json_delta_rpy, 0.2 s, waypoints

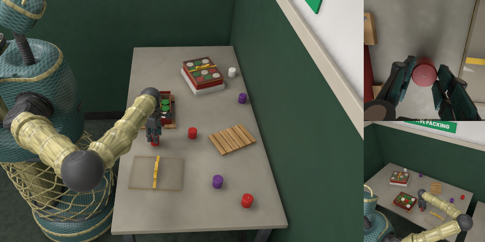R 565 -122 64, 1 0 -100, -22 -98 -1, 40. Base. Camera 698 -1057 1098, -1 71 -71, 100 2 1

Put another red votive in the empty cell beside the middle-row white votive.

{"arm": {"position": {"x": -4.6, "y": 19.2, "z": 29.7}, "rotation": {"roll": -0.5, "pitch": 0.2, "yaw": 1.5}, "grip": 0.26}, "base": {"forward": 0.2, "left": 0.0, "turn_left": 0.0}}
